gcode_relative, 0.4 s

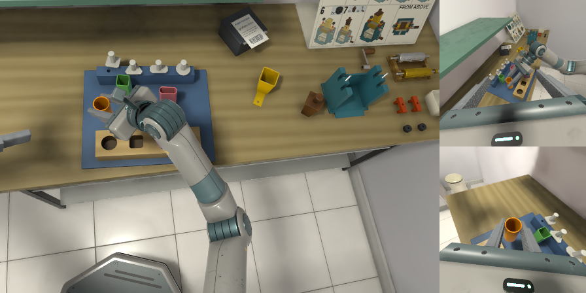R 635 159 980, 23 74 -63, 96 -30 1, 39. L 492 230 1219, 64 -57 -51, -65 -76 4, 128. Base. Camera 318 -108 1773, 34 -7 -94, 22 -96 16

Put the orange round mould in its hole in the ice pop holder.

T1 G91 G1 X-44.4 Y-17.2 Z-12.1 A0.0 B0.1 C1.4 S34.3
T2 G91 G1 X-0.1 Y-0.3 Z0.1
